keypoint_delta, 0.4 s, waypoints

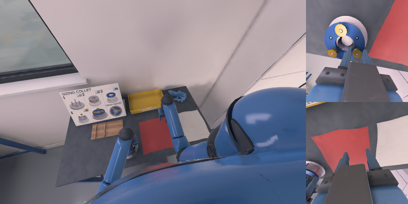R 86 759 396, -1 100 0, 97 1 24, 54. L -145 794 200, -2 100 -1, 96 2 28, 34. Base. Camera 876, 0 81 58, 100 0 0

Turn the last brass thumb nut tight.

R500500500 L500500499492500498508501503 B500500500
